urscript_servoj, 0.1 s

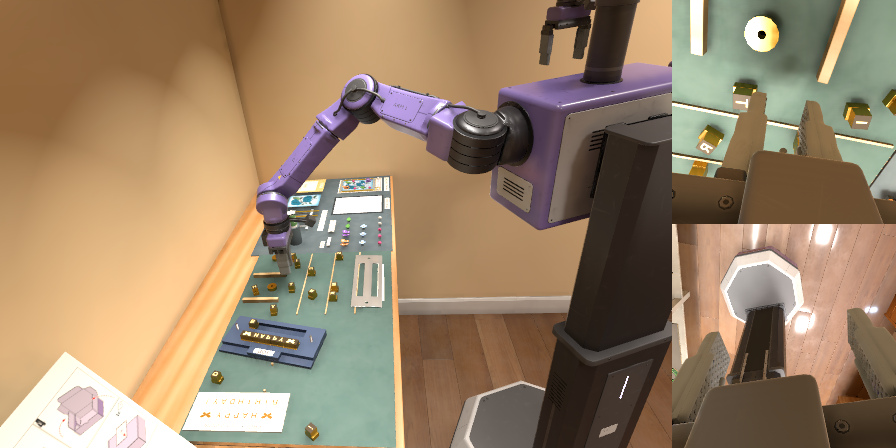R joints 152 50 65 110 -1 -127 101, 376 -195 498, 0 0 -100, 0 -100 0, 94. L joints 106 22 -49 83 77 -56 -2, 356 633 72, -1 0 -100, 95 -32 -1, 28. Torso joints 828. Base. Camera -594 673 729, 85 -18 -50, -26 -96 -11
servoj([2.6604, 0.8765, 1.1358, 1.9249, -0.0213, -2.2130, 1.7582]) # right
rq_move(0) # right
servoj([1.8458, 0.3870, -0.8551, 1.4437, 1.3458, -0.9721, -0.0386]) # left
rq_move(179) # left
set_torso([0.828])
set_base([0.000, 0.000, 0.0000])

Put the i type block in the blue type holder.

servoj([2.6615, 0.8760, 1.1363, 1.9252, -0.0199, -2.2127, 1.7591]) # right
servoj([1.8192, 0.2995, -0.8055, 1.4000, 1.3339, -0.9748, 0.1794]) # left
